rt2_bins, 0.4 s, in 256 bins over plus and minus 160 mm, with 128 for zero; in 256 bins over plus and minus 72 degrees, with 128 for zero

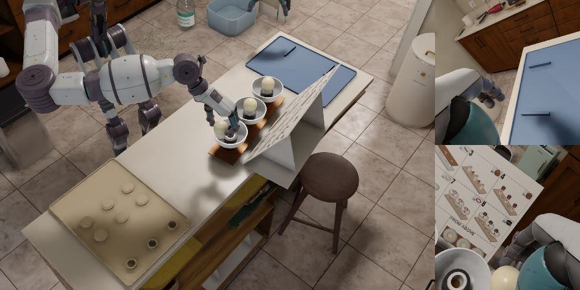R 802 31 198, -2 0 -100, 91 42 -2, 42, tips 21 26 153, 34 88 154, 9 89 154. L 382 612 194, 0 0 -100, -71 -71 0, 119, tips 22 22 148, 30 -138 149, 6 -138 150. Camera 1557 -551 1267, -50 38 -78, 60 80 0

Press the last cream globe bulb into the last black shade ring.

0 114 168 106 128 128 128 198 128 128 128 128 128 128 128 128 128 128 128 128 128 128 128 0 128 128 128 128 128 128 128 128 128
